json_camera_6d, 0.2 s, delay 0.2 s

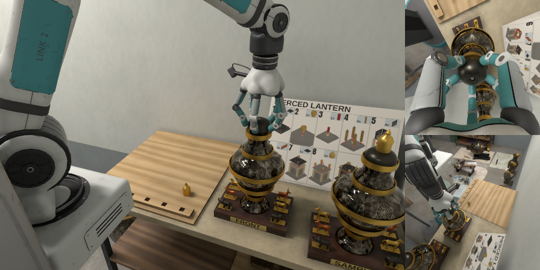R 152 -34 724, 2 87 49, 99 5 -14, 56, tips 0 -36 146, 34 -11 146, 21 30 146, -22 29 145, -35 -11 146. Base. Camera 641, -5 -88 -48
{"arm": {"position": [0.152, -0.034, 0.724], "rotation": [0.145, -0.492, 0.858, 0.989, 0.052, -0.137], "gripper": 0.056, "thumb": [0.000, -0.036, 0.146], "index": [0.034, -0.011, 0.146], "middle": [0.021, 0.030, 0.146], "ring": [-0.022, 0.029, 0.145], "little": [-0.035, -0.011, 0.146]}, "base": [0.000, 0.000, 0.000]}

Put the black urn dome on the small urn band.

{"arm": {"position": [0.152, -0.026, 0.731], "rotation": [0.145, -0.488, 0.861, 0.989, 0.054, -0.137], "gripper": 0.042, "thumb": [0.000, -0.031, 0.145], "index": [0.027, -0.008, 0.144], "middle": [0.017, 0.023, 0.143], "ring": [-0.017, 0.024, 0.143], "little": [-0.027, -0.009, 0.144]}, "base": [0.000, 0.000, 0.000]}
